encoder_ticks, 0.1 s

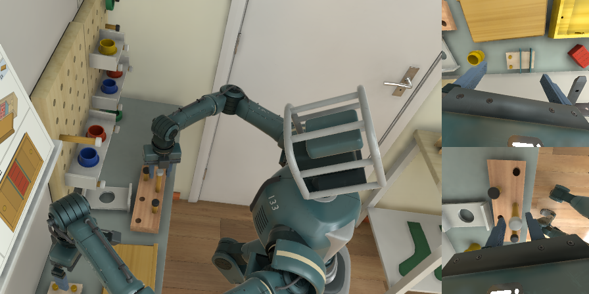R joints 86 26 -81 94 87 -98 -53, 469 -82 124, 0 0 -100, -86 -51 0, 41. L joints 114 50 -101 80 104 -101 29, 511 328 243, 0 0 -100, 0 100 0, 110. Torso joints 251. Base. Camera 228 693 1133, 6 -69 -72, -94 -28 18
3032,2346,1130,3120,3042,932,1444,41,3349,2622,904,2957,3228,901,2382,110,251,0,0,2048

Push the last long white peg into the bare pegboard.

3032,2346,1130,3119,3042,932,1444,1,3348,2622,904,2957,3228,901,2382,110,251,0,0,2048
